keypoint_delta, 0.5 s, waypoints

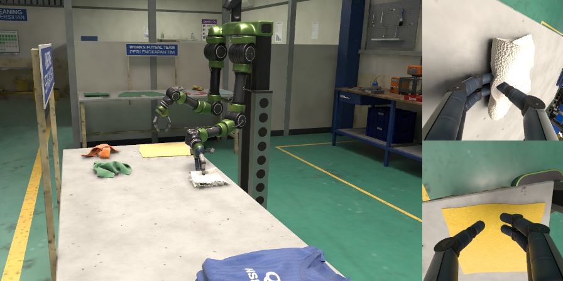R -304 538 2518, 0 100 0, 97 0 26, 26, tips 0 -22 145, 12 21 146, -12 21 146. L -32 616 1870, 19 80 -57, 23 -60 -77, 4, tips 0 14 145, 12 -7 146, -12 -7 144. Base. Camera 1441, 0 23 97, 100 -1 0

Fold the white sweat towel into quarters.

R500500500504500502495500499t500500500i500500500m500500500 L501497496502494493497508512t500505501i500489501m500489502 B500500500
